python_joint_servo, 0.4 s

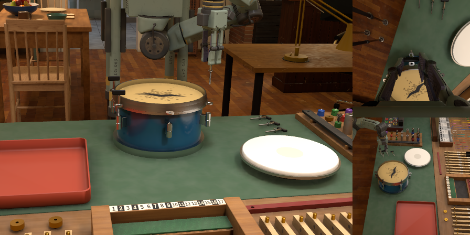R joints -78 110 60 111 -120 -108 23, 594 108 232, 1 0 -100, 92 40 1, 35. Torso joints 607. Base. Camera 2029 -320 554, -92 21 -33, 21 98 4
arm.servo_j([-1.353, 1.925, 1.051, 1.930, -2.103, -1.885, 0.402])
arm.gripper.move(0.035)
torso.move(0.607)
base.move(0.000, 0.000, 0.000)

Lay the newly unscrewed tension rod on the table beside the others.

arm.servo_j([-1.557, 1.840, 1.179, 2.106, -2.008, -1.754, 0.555])
arm.gripper.move(0.031)
